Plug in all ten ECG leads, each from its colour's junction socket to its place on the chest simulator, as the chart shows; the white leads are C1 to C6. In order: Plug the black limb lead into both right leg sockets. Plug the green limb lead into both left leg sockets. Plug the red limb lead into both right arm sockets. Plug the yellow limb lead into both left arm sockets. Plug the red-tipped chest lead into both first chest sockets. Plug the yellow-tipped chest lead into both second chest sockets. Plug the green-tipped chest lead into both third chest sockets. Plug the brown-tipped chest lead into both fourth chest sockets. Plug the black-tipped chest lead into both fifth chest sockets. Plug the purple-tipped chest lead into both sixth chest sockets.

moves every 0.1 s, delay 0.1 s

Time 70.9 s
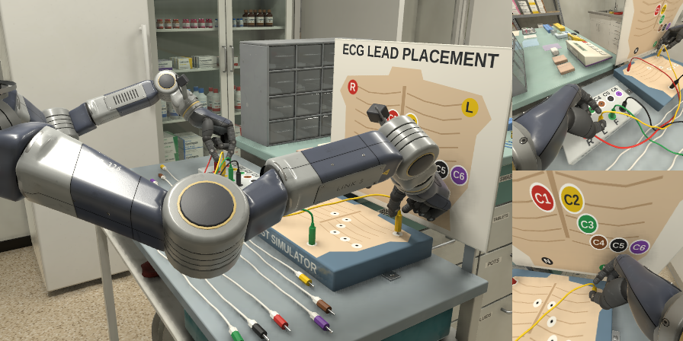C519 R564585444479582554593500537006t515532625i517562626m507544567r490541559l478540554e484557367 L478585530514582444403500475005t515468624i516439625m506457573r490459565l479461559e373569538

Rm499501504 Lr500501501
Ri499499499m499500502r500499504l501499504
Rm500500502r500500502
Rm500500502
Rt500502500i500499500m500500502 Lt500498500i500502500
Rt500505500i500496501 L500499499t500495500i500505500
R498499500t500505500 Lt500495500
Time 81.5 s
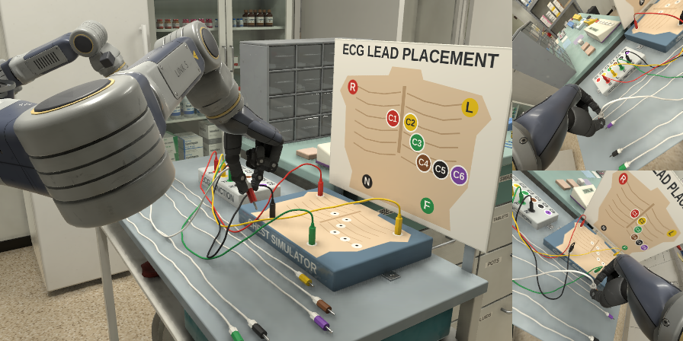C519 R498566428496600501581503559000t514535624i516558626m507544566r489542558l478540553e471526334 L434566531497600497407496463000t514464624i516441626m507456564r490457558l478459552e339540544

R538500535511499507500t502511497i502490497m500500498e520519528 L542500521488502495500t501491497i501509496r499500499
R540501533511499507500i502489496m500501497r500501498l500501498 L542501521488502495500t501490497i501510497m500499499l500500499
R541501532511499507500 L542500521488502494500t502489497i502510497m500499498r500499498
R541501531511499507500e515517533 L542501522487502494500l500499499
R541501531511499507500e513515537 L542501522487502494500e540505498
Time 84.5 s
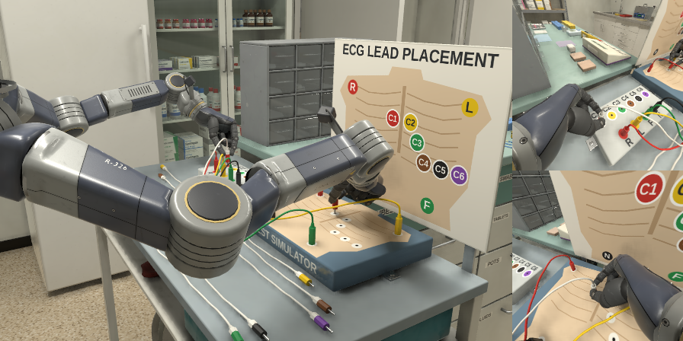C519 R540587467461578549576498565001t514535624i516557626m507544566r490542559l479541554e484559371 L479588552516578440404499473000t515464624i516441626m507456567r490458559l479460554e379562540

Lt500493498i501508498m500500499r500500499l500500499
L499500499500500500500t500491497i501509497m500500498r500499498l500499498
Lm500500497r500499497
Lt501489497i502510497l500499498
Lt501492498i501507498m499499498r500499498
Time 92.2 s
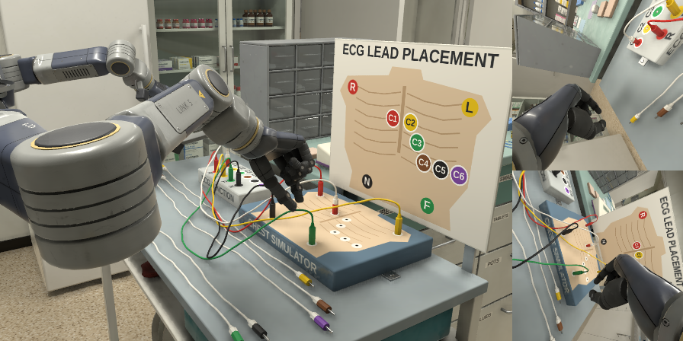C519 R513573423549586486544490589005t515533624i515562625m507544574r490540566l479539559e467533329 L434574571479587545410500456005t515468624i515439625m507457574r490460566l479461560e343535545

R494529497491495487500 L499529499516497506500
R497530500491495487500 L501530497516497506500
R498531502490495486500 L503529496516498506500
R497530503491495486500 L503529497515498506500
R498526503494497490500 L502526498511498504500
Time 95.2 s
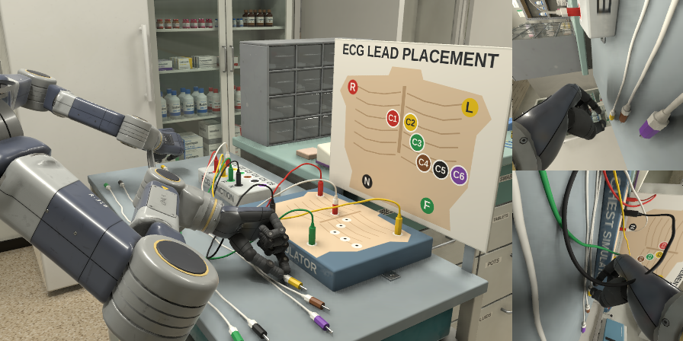C519 R509601422564557448563499577000t515538623i516556624m507544567r490541560l479540554e474568351 L434598571463558573412505452005t515468624i515439625m507457574r490460566l479461560e359545546

R500492500t500495501i499504501m499500505r500500504l500500504
Ri499504501m499501504l500500503
R499498499m500500502r500500502l500500502
Rm500500502r500500502l500500502
hold
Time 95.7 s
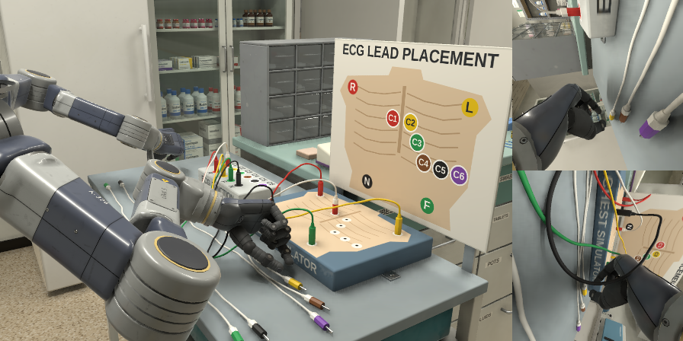C519 R509599422564557448563500577005t515533624i515561625m506544572r490541564l478540558e475567351 L434598571463558573412505452005t515468624i515439625m507457574r490460566l479461560e359545546

Rm500500502
Rr500499501l500499501
hold
hold
Rm500499501
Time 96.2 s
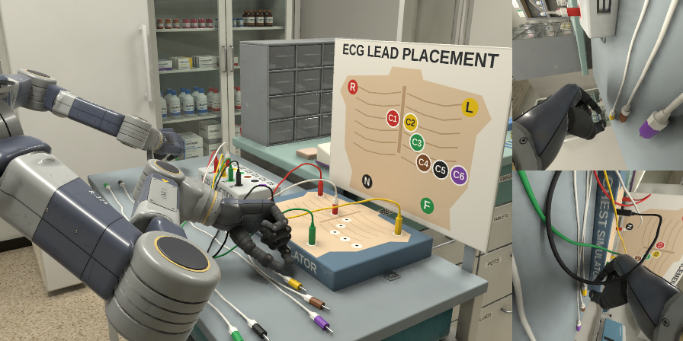C519 R509599422564557448563500577005t515533624i515561625m506544574r490540566l478539560e475567351 L434598571463558573412505452005t515468624i515439625m507457574r490460566l479461560e359545546

hold
R499500499500501500500
R501496499500504500500
R503490498501509499500
R505490496502512498500
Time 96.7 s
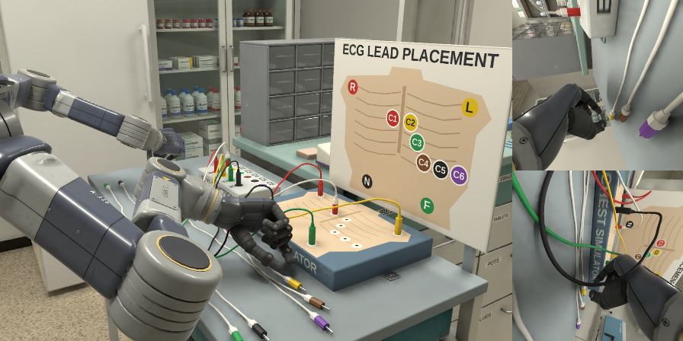C519 R510597421561557445567499574005t515533624i515561625m506543575r490540566l478539560e475568353 L434598571463558573412505452005t515468624i515439625m507457574r490460566l479461560e359545546

R506493495502512498500
R504500496502510498500
R501508498501506498500e501503508
R500508499500503499500
hold
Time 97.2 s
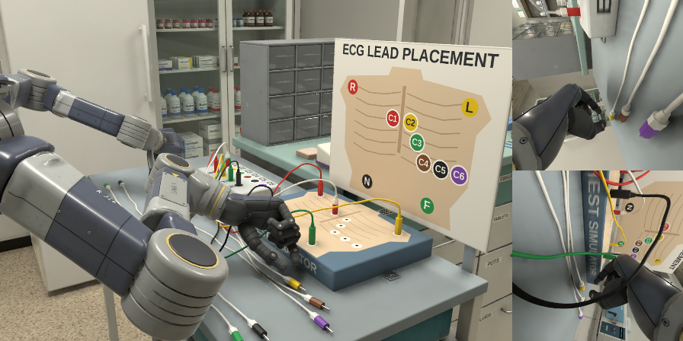C519 R512598420553557437579495562005t515533624i515561625m506543575r490540566l478539560e476570359 L434598571463558573412505452005t515468624i515439625m507457574r490460566l479461560e359545546

hold
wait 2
R499506499 L500505498501499500500
R500511499500501500500 L501511497
R500512499 L501513497500499500500
R499511500 L500511498500499500500
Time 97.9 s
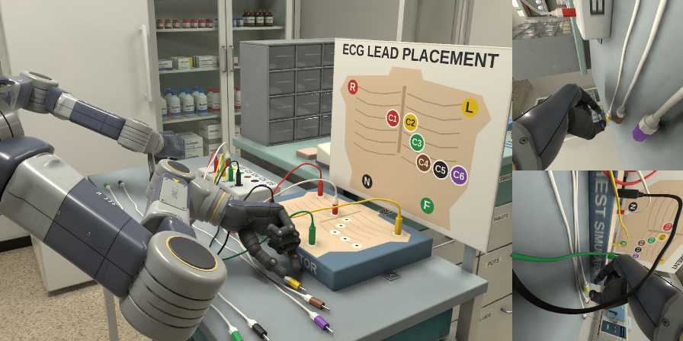C519 R512600420552557437579495561005t515533624i515561625m506543575r490540566l478539560e476571359 L434601570462557573413505451005t515468624i515439625m507457574r490460566l479461560e360547546

R499509499 L500509499
R499507499 L499506500
R499504499 L499503499
R500502499
Lt502500501
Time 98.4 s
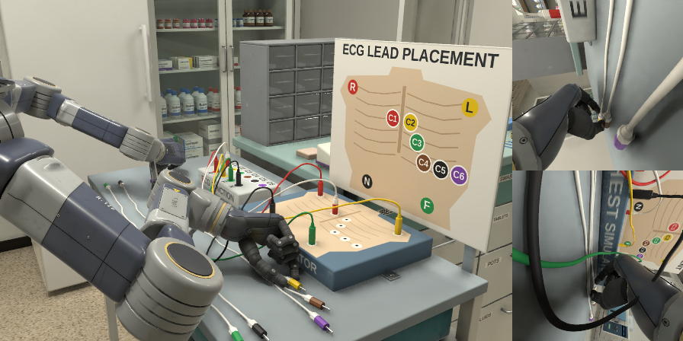C519 R511605420552557436580495560004t513533624i515561625m506543575r490540566l478539560e475573359 L434605570462557573413505450005t513467624i515439625m507457574r490460566l479461560e361550545

Rt503499501 Lt502496500i501505499m500500499r500500499l500500499
Lt503492498i502509497m500500497r500500497l500500497
Rt503504500i501495500 Lt503490497i502511497l501500497
Rt502505500 Li501509498m500500497r500500497
Rt502505500i500495500 Lt502493498i501508498m500500497r500500497l501499497
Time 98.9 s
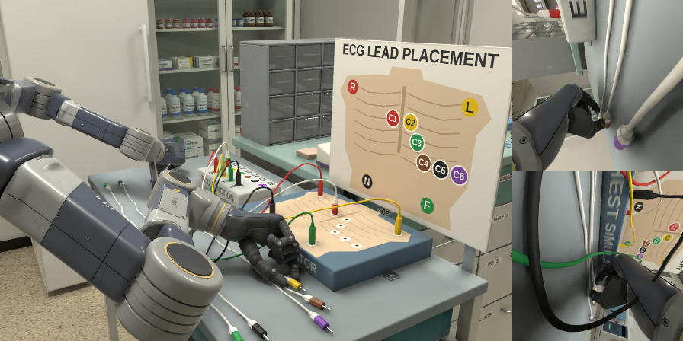C519 R512605420552557436579495560003t513533624i516560626m506543575r490540566l478539560e475573359 L434605570462557573413505450000t514464623i516442625m507456572r490460563l479461557e361550545

Rt502502499i500497499 Lm500500497
Rt503507498i501492498m500500498r500500499l501500499 Lm500500497r500500497l500500498
Rt503512497i502488496m500500497r500500497l501500497 Lm500500497r500499497l500500498
Ri502488496m500500497
Rm500500497r500500497l501500497 Lm500500497r500499498l500499498
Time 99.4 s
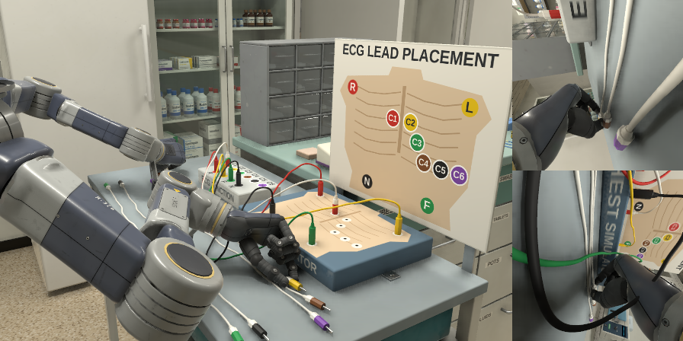C519 R512605420552557436579495560000t512535624i516557626m506543573r490540565l479539559e475573359 L434605570462557573413506450000t514464623i516442625m507456568r490460559l479460554e361550545

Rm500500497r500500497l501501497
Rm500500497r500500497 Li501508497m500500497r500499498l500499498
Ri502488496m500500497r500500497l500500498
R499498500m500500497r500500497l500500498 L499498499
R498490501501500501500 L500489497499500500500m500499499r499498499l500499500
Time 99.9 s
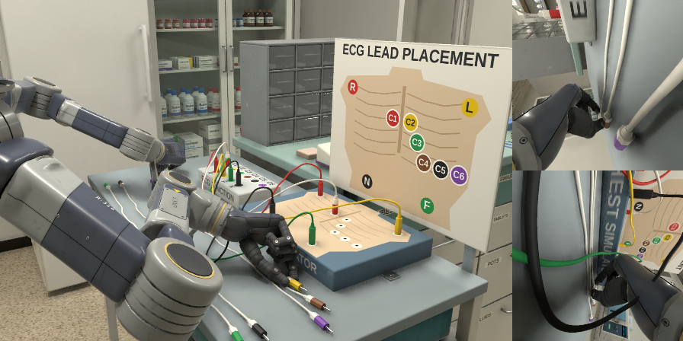C519 R512605420552557436579495560000t512536625i516557626m507544569r490540560l479540554e475573359 L434605570462557573413506450000t514464623i516442625m507456564r490458556l478459551e361550545

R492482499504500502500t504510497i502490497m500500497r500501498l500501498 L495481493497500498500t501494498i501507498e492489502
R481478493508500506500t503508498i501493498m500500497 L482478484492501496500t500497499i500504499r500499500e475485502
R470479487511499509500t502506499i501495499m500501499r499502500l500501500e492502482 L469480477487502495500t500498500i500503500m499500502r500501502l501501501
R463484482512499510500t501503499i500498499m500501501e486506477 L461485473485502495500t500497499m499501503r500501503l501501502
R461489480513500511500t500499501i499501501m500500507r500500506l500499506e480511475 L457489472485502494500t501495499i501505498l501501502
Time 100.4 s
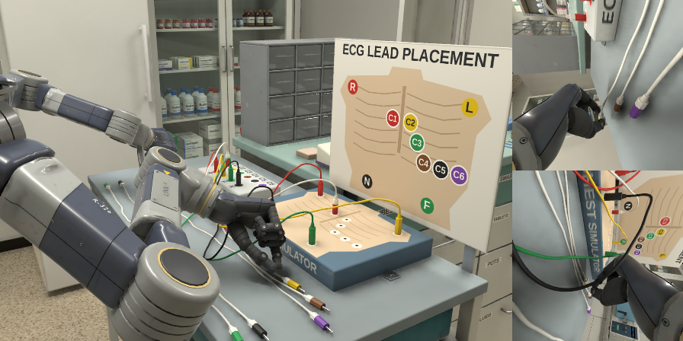C519 R504597418547568444579495561000t515540624i517552625m507544564r490541557l479541552e473573355 L428597564466567566413504451002t514465624i516442625m507455563r490457556l478458551e351545546

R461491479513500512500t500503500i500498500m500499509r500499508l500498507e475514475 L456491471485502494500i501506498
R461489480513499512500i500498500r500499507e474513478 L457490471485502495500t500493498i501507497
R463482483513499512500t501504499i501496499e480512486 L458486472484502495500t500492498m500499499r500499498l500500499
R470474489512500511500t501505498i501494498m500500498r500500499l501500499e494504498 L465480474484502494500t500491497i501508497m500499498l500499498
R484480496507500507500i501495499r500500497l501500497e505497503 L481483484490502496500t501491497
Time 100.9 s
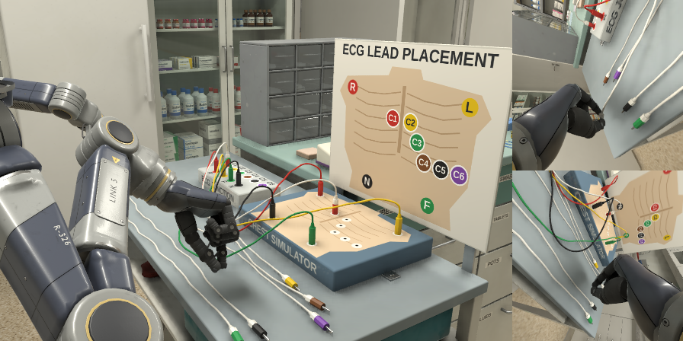C519 R482590408531588465579497561000t514540624i516552626m507543574r490540566l478539559e461579342 L404592547477586545411500455001t514465624i516443625m506456565r490458558l478459553e317540533

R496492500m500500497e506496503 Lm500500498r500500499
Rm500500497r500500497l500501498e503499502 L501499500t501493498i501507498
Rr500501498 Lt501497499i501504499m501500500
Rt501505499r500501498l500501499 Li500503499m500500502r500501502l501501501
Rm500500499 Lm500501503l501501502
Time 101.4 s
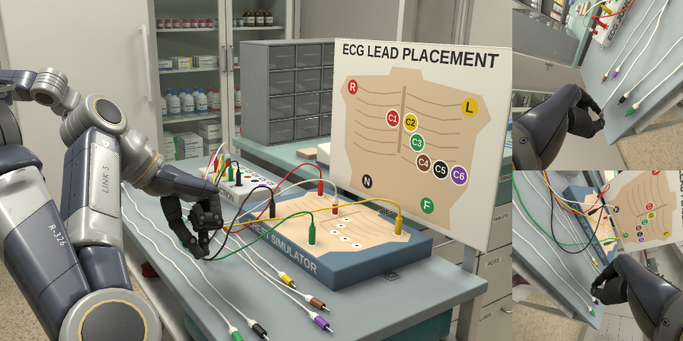C519 R478585408526592470579498561000t514540624i517551626m507543569r490541562l479540556e462579343 L400588543481590538410499456001t514465624i516442625m506455563r490457556l478458551e309536526

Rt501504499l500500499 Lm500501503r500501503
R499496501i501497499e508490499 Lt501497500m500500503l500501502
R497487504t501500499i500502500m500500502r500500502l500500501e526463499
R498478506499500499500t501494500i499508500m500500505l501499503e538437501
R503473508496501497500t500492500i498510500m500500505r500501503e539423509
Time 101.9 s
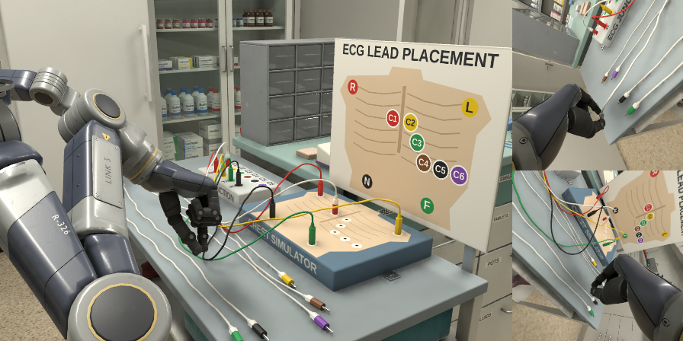C519 R477582409526592470579498561000t515540624i517552626m507543569r490541561l478540555e468571343 L400587543481590538410499456001t514466624i516442625m507456567r490459560l478460554e309536526

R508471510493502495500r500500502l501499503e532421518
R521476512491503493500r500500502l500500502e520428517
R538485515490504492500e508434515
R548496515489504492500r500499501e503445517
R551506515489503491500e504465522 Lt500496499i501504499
